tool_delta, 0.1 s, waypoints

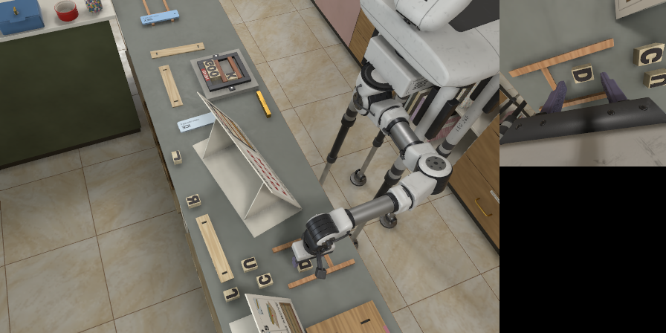R 217 1153 405, -1 100 0, -95 -1 -31, 64. Base. Camera 1212, 3 84 53, 100 -4 0

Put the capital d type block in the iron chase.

R499501525500500500489 B500500500
